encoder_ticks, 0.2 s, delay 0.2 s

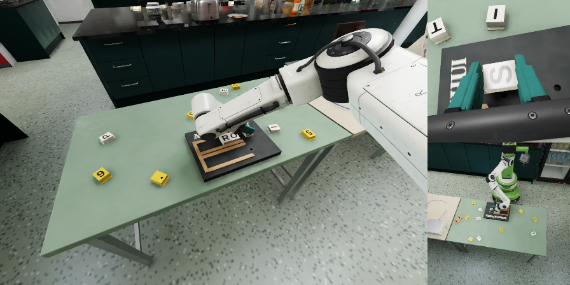R joints 37 94 -126 94 69 -103 -23, 866 -194 68, -9 -79 -61, -99 11 0, 43. Torso joints 370. Base. Head -29 47. Camera 512 156 491, 60 -33 -73, -48 -87 0
2464,3117,620,3120,2838,880,1787,43,370,0,0,2048,1718,2583

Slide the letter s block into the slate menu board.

2458,3102,614,3110,2829,885,1790,34,371,0,0,2048,1718,2583
